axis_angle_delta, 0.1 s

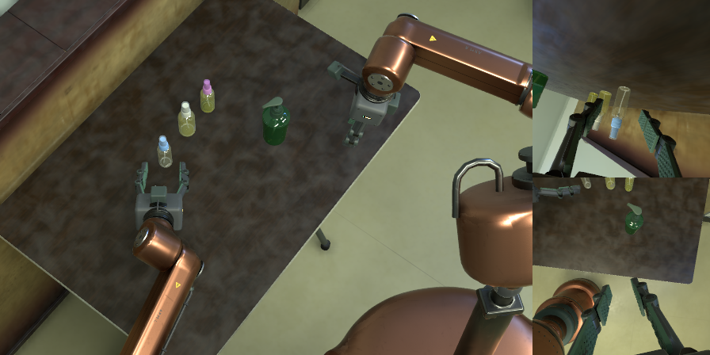R 612 47 1040, 10 8 -99, 92 -38 6, 40. L 679 438 818, 87 -11 -48, 12 99 0, 71. Camera -237 411 2587, 44 -10 -89, -14 -99 4

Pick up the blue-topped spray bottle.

right position: 0.0 -0.1 0.0; rotation: 0.10 0.08 -0.99 24.9
left position: 3.4 -0.4 -1.8; gripper: 5.0
